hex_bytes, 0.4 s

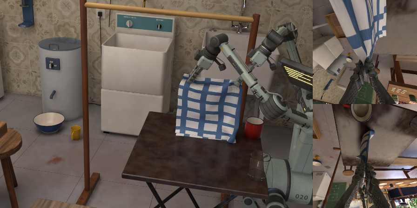R 399 621 1614, -54 84 -9, -16 -21 -97, 4. L 190 622 1633, -35 85 39, -16 36 -92, 4. Camera 1664, 2 42 91, 100 -6 0

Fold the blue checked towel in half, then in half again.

8D85E397890889377AF3D90A6EFA6176A8AA83AF33
